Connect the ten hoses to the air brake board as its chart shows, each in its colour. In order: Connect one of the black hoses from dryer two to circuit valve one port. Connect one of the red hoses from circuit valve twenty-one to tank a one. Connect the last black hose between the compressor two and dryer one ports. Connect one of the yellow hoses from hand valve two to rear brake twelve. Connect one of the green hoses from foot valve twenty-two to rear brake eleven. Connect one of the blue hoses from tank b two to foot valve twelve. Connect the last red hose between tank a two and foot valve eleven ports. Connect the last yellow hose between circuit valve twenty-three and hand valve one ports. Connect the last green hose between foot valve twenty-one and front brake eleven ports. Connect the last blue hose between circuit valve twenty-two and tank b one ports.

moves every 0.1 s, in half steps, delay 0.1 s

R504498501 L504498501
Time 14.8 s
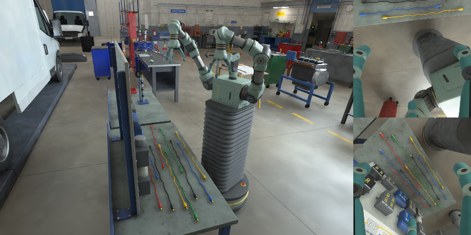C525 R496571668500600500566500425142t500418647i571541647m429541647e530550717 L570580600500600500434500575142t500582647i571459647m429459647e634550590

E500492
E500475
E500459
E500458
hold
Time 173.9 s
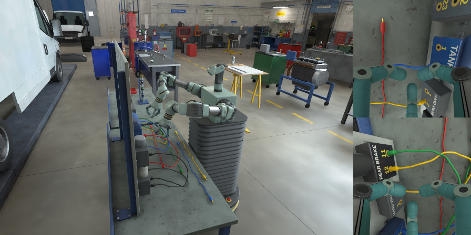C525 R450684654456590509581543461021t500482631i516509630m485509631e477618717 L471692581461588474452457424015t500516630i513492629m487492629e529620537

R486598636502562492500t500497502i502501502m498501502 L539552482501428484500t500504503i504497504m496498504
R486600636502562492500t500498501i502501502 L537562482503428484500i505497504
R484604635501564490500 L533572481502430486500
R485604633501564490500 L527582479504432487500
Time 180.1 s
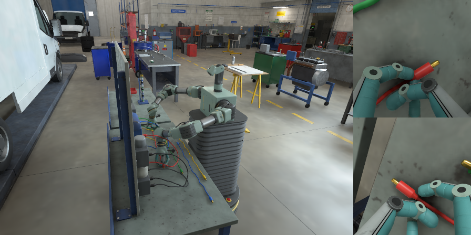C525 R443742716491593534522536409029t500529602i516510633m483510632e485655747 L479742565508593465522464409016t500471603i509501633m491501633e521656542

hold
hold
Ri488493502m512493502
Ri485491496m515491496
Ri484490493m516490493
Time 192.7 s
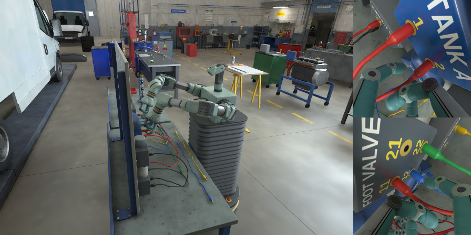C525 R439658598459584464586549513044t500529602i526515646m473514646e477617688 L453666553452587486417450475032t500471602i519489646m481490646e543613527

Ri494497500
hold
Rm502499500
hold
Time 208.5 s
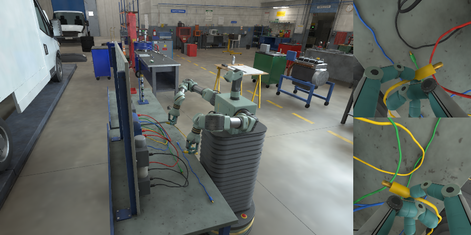C525 R490702653471595486593531517015t500528602i509499632m491499632e528636728 L522702548473595485411469466015t500471602i509502632m491501632e551619494

R396508443500492500500 L388508470
R388512443 L384512469
R392516442 L387516472
R399518440 L394520476
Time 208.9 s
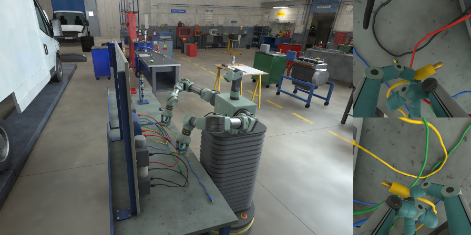C525 R474703644473595483592531525015t500528602i509499632m491499632e518633718 L504702544472595487409469473015t500471602i509502632m491501632e551621493

R414524440e439506419 L405524482e466528529
R426528440 L414528486
R439532440 L423534491
R445536439 L428538495
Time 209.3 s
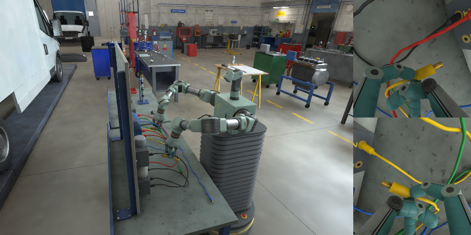C525 R459707635473595483592531525015t500528602i509499632m491499632e508634705 L488706541472595487409470473015t500472603i509502632m491501632e546625497

R448538438 L432538496
R450538439 L432538496
R455536442 L436536497
R459532448 L442532497
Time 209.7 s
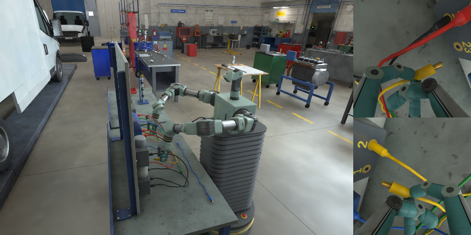C525 R450713625473595483592531525015t500528602i509499632m491499632e501638693 L476713540472595487409469473015t500471602i509502632m491501632e541631502

R469524459 L456526499
R478516470 L470516497
R488508484 L484508499
R496502493
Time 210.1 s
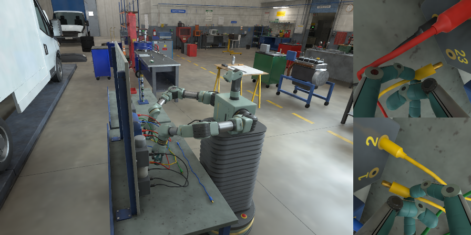C525 R443718618473595483592531525015t500528602i509499632m491499632e497642684 L467718540472595487409469473015t500472603i509502632m491501632e537637507

hold
hold
R494502494 L494504498
R487510488 L486510498
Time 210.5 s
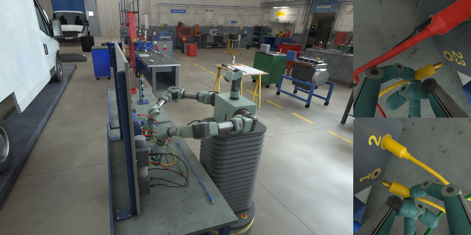C525 R442719617473595483592531525015t500528602i509499632m491499632e497642683 L466718539472595487409469473015t500471602i509502632m491501632e536637508

R480516483 L478514497
R478518483 L476514497
R480514483 L478512497
R484510485 L482510499
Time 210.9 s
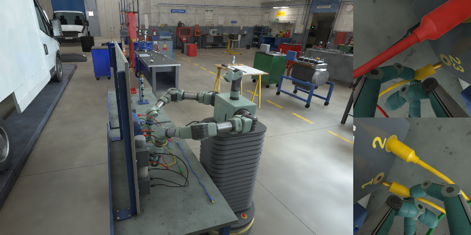C525 R439722615473595483592531525015t500528602i509499632m491499632e496644680 L462721539472595487409469473015t500471602i509502632m491501632e535640510

R487502488 L485506500
R490500493 L488500498
R493498496
L497496497
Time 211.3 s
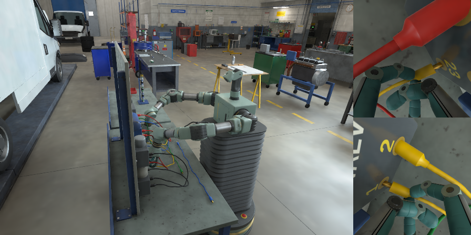C525 R437723613473595483592531525015t500528602i509499632m491499632e495646676 L460722539472595487409469473015t500472602i509501632m491501632e534642512

R499496498
hold
hold
R500488500498500508500 L500490500495502509500
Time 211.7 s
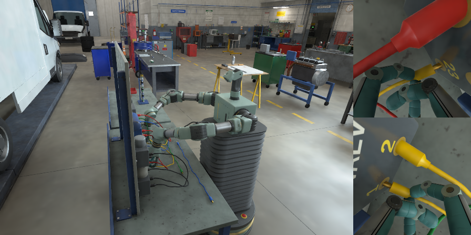C525 R436723613473595483592531525015t500528602i509499632m491499632e495646676 L459722539472595487409469473015t500471602i509501632m491501632e534642513

R502480501495502517500 L502482501493502517500
R498472501492504527500 L501474498490502526500
R494466500490504533500 L495468496490502533500
R482468497491502529500 L483470493491502529500
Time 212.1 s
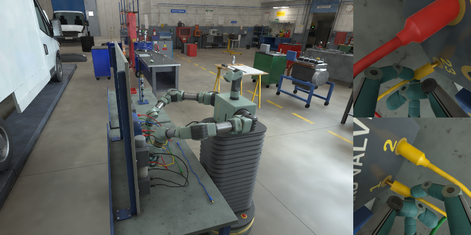C525 R436721613465592481589539523015t500528602i509501633m491501633e496646679 L459721539464592484411461475015t500472603i509500633m491499633e534641511

R469474491494502521500 L470476489496502522500
R458480487e494502479 L459484483
R455488484498500508500e491502468 L453490482
R454486486 L455488482
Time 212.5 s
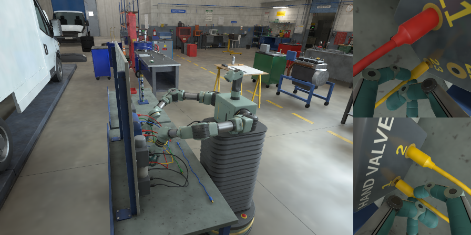C525 R434718613456587479585548521019t500528602i510507635m491507635e496646681 L457718538455587482416451477018t500471602i510493635m491494635e535640509

R456486487 L459486483
R462486488 L463486485
R464486489 L467486486
L469486484
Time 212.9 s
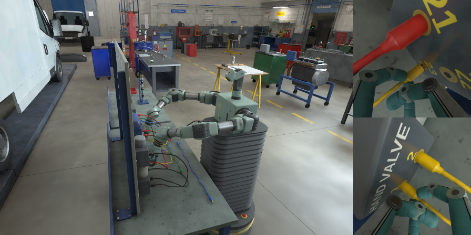C525 R431717612456587479585548521022t500528602i510511635m491511635e496646678 L455717538455588482415452477024t500471602i510487636m490488635e534641511

hold
hold
hold
hold
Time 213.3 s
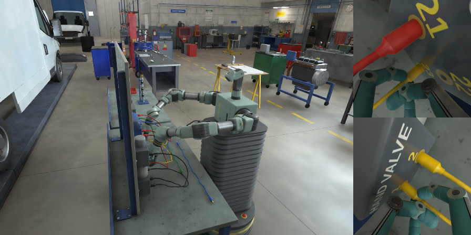C525 R431717612456587479585548521024t500528602i510512635m491512635e495645678 L454717537455588482415452477023t500472602i510488636m490488635e534641511

R487494496 L486496492
R498498499 L497500495
R511504503 L511506499
R521508506 L520508504
R523506507 L522506505
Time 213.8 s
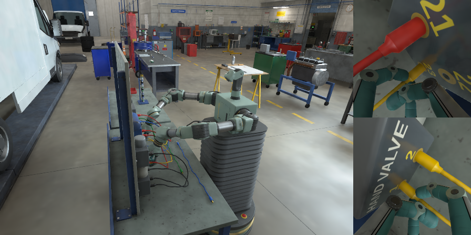C525 R432718612455587478585549521020t500528602i510508635m490508634e496645680 L455717538454587482416451477020t500471602i510492635m490492635e535640510

R521502506 L520502504
R518498503
L514496502
hold
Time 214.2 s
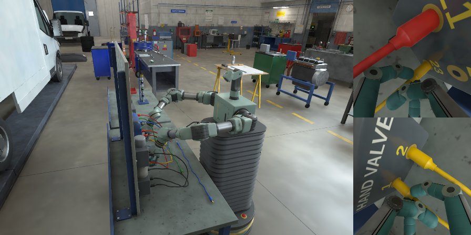C525 R434719612454586478584550521016t500528602i510499633m490499633e496646683 L457719538453587482416450477016t500472603i510500633m490500633e536640508

L510494501
hold
hold
Li516491505m484491505
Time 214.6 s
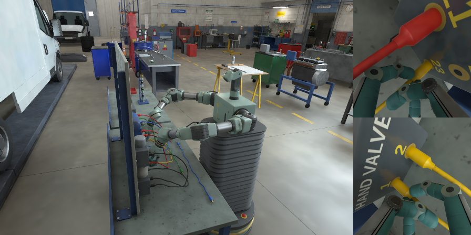C525 R434719613454586478584550521016t500528602i510498633m490498633e497645683 L457719538453587482416450477016t500471602i510501633m490501633e536639508

Li522483511m478484511
Li522481511m478481511
Li510490508m490490508
Li496501504m504500504
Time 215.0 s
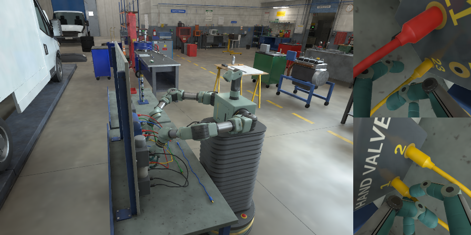C525 R434719613454586478584550521016t500528602i509498633m490498633e497645683 L458719538453587482416450477043t500472603i527487643m473487642e536639508

Li490505502m510505502
Li490505501m510505501
Li493503500m507503500
hold
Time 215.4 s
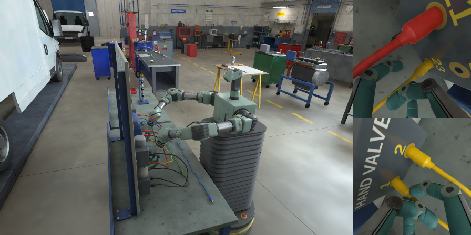C525 R434719613454586478584550521016t500528602i509498633m490498633e497645683 L458719538453587482416450477037t500472602i522488647m478488647e536639508

hold
hold
hold
L506496500
hold
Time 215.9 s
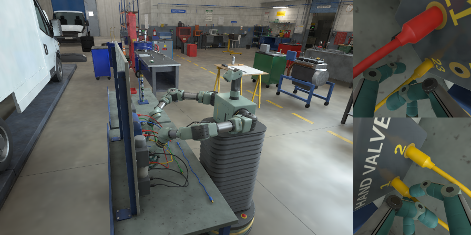C525 R434719613454586478584550521016t500528602i509498633m490498633e497645683 L458719538453587482416450477031t500471602i519490646m482489646e536639508

hold
hold
Ri502503503m499502502
Ri520514509m480514509
Ri522518511m478519511
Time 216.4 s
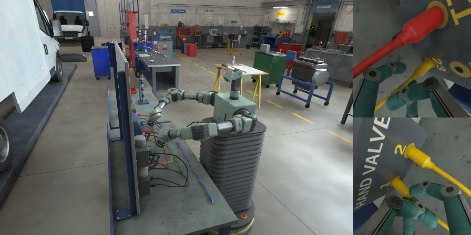C525 R434719613454586478584550521016t500528602i510498633m490498633e497645683 L458719538453587482416450477031t500471602i519490646m482489646e536639508

Ri522518509m479518509 L502496501
Ri502504505m499504505
Ri492497502m509497502
Ri488494501m512494501
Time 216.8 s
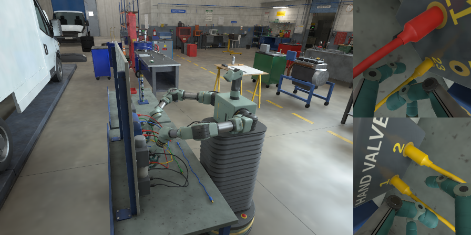C525 R435719613454586478584550521050t500528602i531516645m469516645e497645684 L458718538453586482416450477031t500472602i518490646m482489646e536639508

hold
Ri495498500
Rm502500500
hold
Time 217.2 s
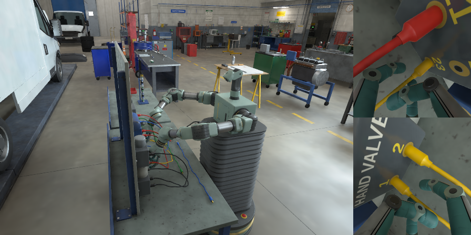C525 R435719613454586478584550521033t500528602i520511646m480510646e497645684 L458718539453587482416450477031t500472603i518490646m482489646e536639508

hold
R505488504 L508490500
R510478507 L514478502
R515460519 L525460506
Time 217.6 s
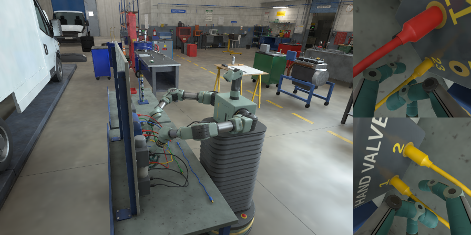C525 R435719613454586478584550521032t500528602i519510646m481511646e497645684 L458718539453587482416450477031t500471602i518490646m482489646e536639508

R521448534 L535446509
R529440555 L551440509
R540440573 L566440510e523444480
R555448588e545464587 L583448509
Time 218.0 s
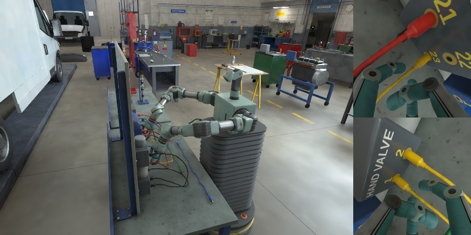C525 R438712618454586478584550521032t500528602i519510646m481511646e499641690 L463711540453586482417450477031t500472603i518490646m482489646e538633506

R572458593e553472594 L598456507
R592470591 L615466508
R610476584 L627472509
R628480574 L640478513
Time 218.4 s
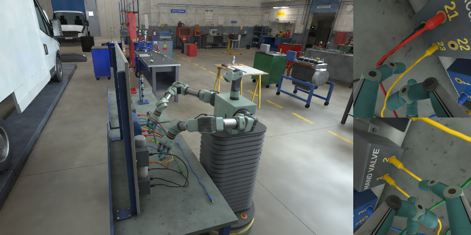C525 R448705632454586478584550521032t500528602i519510646m481511646e508636705 L477704541453586482417450477031t500471602i518490646m482489646e544625500

R638484569 L645482517500498500500
R636490560501504498500 L645488517501494498500
R625496551501512496500e560508558 L636494514501486498500e507482498
R595510537503528497500e526504525 L618510505501472496500e492494512
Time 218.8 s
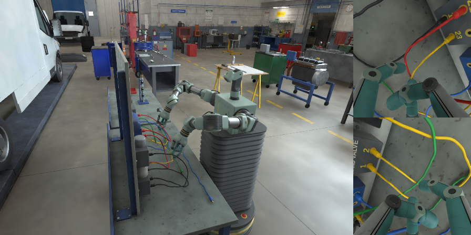C525 R468703644454586478584550520032t500528602i519510646m481511646e520637721 L499701544453586481417449477031t500472603i518490646m482489646e549620496

R566524524504544495500e488500490 L598526494502454494500e477510522
R540542512504562493500 L584544486504436493500e468534524
R527550502505574491500 L575554479506424494500e467552519
R522554496505578491500 L573558468507420496500e478562504
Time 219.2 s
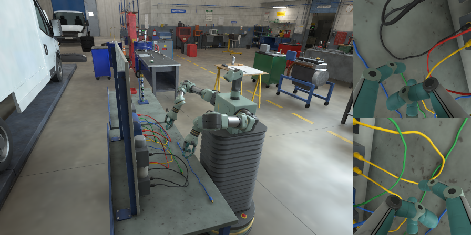C525 R481706650452587489588548503032t500528602i519510646m481511646e522638723 L517704544460587473423452459031t500471602i518490646m482489646e547620498

R523550492504576493500 L567552460507422496500
R521538492504562495500 L555540456505436497500
R517526491501546496500 L541528462503454497500
R512514493501526496500 L524516476502474499500
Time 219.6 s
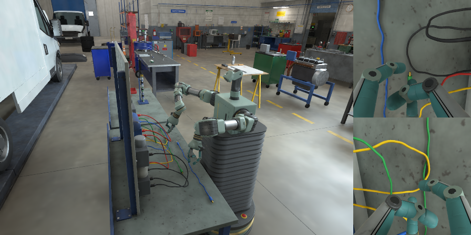C525 R485715650456589510584544468031t500528602i519510646m481511646e511640711 L528713538476590463446456429031t500472602i518490646m482489646e545629497

R507506496501512498500
hold
hold
hold
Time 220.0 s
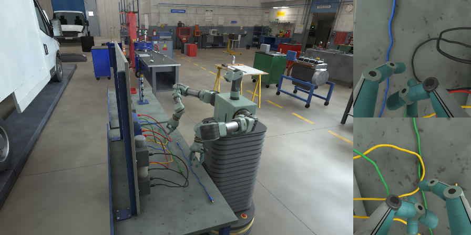C525 R486717649459590515580543459032t500528602i519510646m481511646e508641707 L531716535481590461454457422031t500472603i518490646m482489646e546632495

hold
hold
L501498498
hold
hold
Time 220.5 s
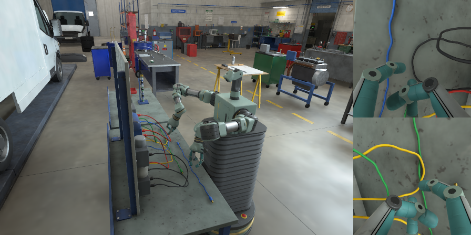C525 R486717649459590515580543459032t500528602i519510646m481511646e508641706 L531716535481590461454457422031t500471602i518490646m482489646e546632495

hold
hold
B500494500
B500483500
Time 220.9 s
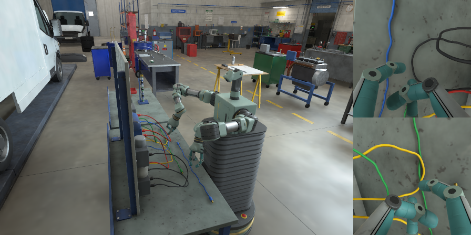C525 R486717649459590515580543459032t500528602i519510646m481511646e508641706 L530716535481590461454457422031t500472603i518490646m482489646e546632495

L501498502 B500470500
R499500510 B500459499
B500449499
B500441499
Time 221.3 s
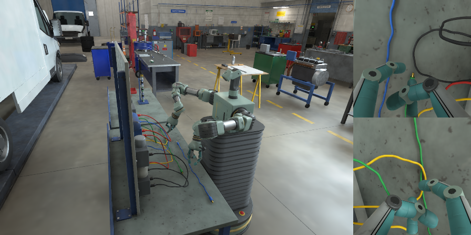C525 R483717658459590516580544459032t500528602i519510646m481511646e505641717 L528716544480590462454457422031t500471602i518490646m482489646e543632505

B499436500
B499433499
B500433499
B500436499
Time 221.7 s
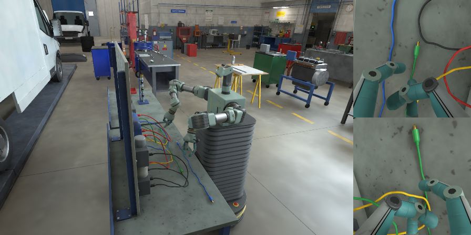C525 R476717683459590515580543459031t500528602i519510646m481511646e498641741 L520716569481590461454457423031t500472602i518490646m482489646e536632528

B500441500
B500449499
B500458499
B500469499
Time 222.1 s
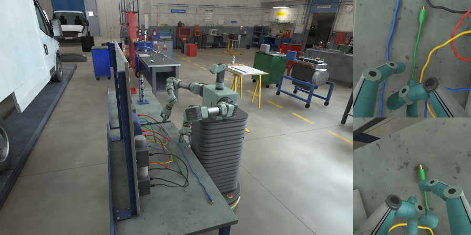C525 R469717707459590515580543459032t500528602i519510646m481511646e491641764 L513716593481590461454457423031t500472603i518490646m482489646e529632552

B500482500
hold
hold
hold
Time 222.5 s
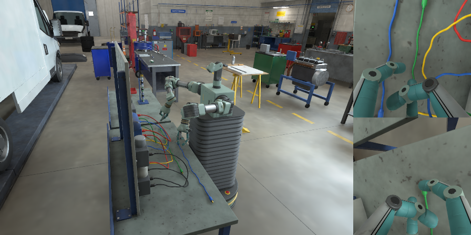C525 R466717716459590515580543459031t500528602i519510646m481511646e489641772 L510716601481590461453457423031t500471602i518490646m482489646e526632560

hold
hold
hold
hold
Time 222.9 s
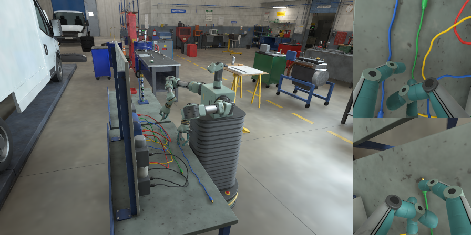C525 R467717715459590516580544459032t500528602i519510646m481511646e489641772 L511716600480590462453457423031t500472603i518490646m482489646e526632560

hold
hold
R504500495500508500500t500482517i514508493m486508493 L505502485502494501500t500518517i514492493m486492493
R503506490501516498500t500454530i509506487m491505487 L507506471502484501500t500546530i509494486m491495486
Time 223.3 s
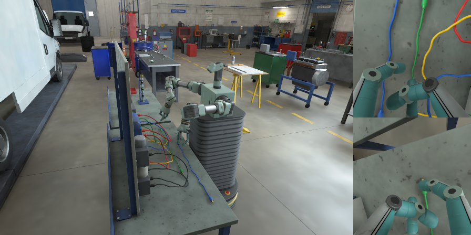C525 R467717715459590515580543459032t500528602i519510646m481511646e489641772 L510716600480590461453457423031t500471602i518490646m482489646e526632560

R503516482499532496500t500456526m493504488 L511516441504468501500t500544526m493496488
R502526473500546494500t500472512i498499493m502499493 L516524413504454499500i498501493m502501493
R504534466500558494500t500487503i493496498m507496498 L520532385506440500500t500516502i493504498m507504498
R503538461500566494500t500493500i495497499m508495499 L522536369506432500500t500508500i495503500m505503500
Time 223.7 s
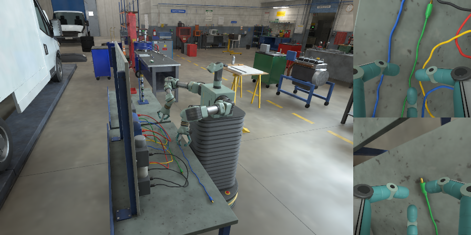C525 R467719713463591521574542448036t500483632i526515633m474515633e486643767 L512718593486591461465458416035t500517633i526485633m474485633e531635554

R506538460498572493500t500497500i495497500m505497500 L520538362508428502500t500499500i496503500m505503500
R503538461496572493500t500502500i495497500m504498500 L515540365508428502500i496503500m505503500
R504536466496568493500t500507498i494496497m505497497 L500540381505436504500t500493497i491505495m508505495e578532450
R502534471495558494500t500502500i498498500m502499500 L485540402503444503500t500499500i497501500m502501500e543528473
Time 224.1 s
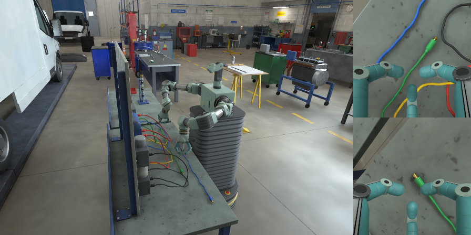C525 R467726707477592531551539423028t500478632i519511633m481511633e480650756 L515724572501592462499462408028t500521633i520489633m481489633e548641540

R502526478497544497500t500504497i492495495m508495495 L474534432501460502500t500495497i491505495m509505495
R502516486498528499500t500510494i484491489m516491489 L471526458501474502500t500503501i501499502m499499502
R502508492498514499500t500499501i502501501m498501501 L479514481t500502501i503499502m497498502
Rm493504505
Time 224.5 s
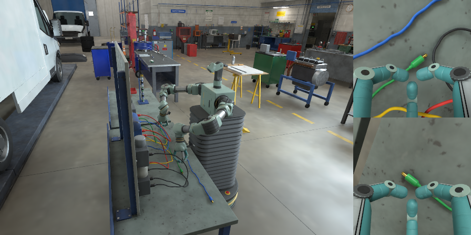C525 R468731703489593535528536411008t500485629i510505627m491505627e479656750 L512731558509593465524464410014t500517631i512493630m488493630e554645536

Lm498499501
L501498502500500500500
R501498502500500500500
hold
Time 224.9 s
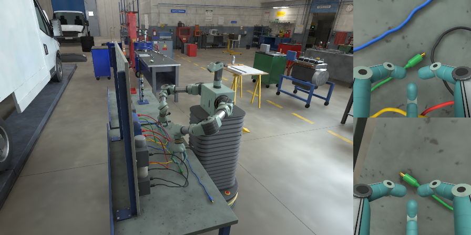C525 R468731702490593534526536410022t500481632i517509632m484509632e479657750 L511732557510593466526464410023t500519632i517491633m483490632e553646536

Lt500487506
L502496501t500478500
Lt500472489
Lt500470473
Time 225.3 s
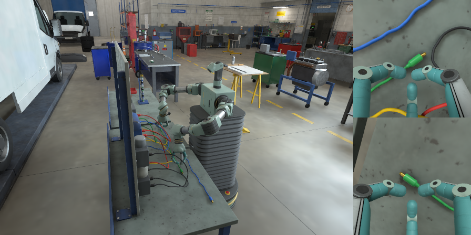C525 R468731703490593535526536410022t500481632i517509632m484509632e479657750 L510732557510593466526464410011t500503635i517491633m483490632e553646536

Lt500474471
hold
hold
hold
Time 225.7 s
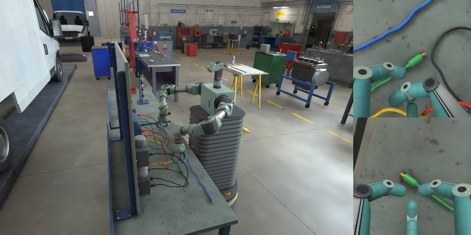C525 R468731703490593535526536410022t500481632i517509632m484509632e479657750 L511732557510593466526464410028t500473604i517491633m483490632e553646536

hold
hold
hold
hold
L501498502
